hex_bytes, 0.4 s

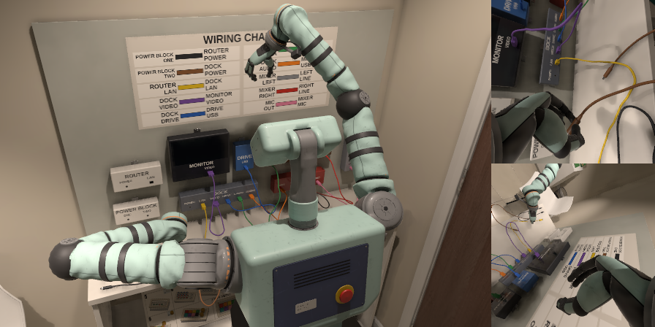R 52 301 1118, 13 84 53, -98 19 -6, 31, tips 13 17 105, 17 61 105, 4 61 105. L -260 824 933, -48 87 8, -17 0 -98, 0, tips 14 -30 90, 15 -47 92, 5 -38 53. Base. Camera 921, 0 48 88, 100 -1 0

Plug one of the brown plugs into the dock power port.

8008008008008008009E5800800800800800800800800800800800800800800800FFF800800800800800800800800800800800800
